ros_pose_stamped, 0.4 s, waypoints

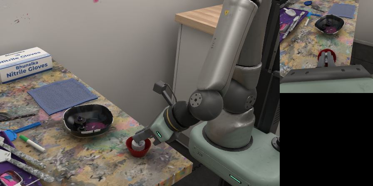R 373 -64 57, 30 -66 -69, -91 -41 0, 7. Camera 812 445 577, -56 -66 -50, -77 63 4
pose: {position: {x: 0.3726, y: -0.0642, z: 0.0574}, orientation: {x: 0.772, y: -0.498, z: 0.331, w: 0.216}}
gripper: {position: 0.0074}

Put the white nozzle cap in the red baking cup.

pose: {position: {x: 0.3723, y: -0.0644, z: 0.0418}, orientation: {x: 0.772, y: -0.498, z: 0.332, w: 0.215}}
gripper: {position: 0.0053}
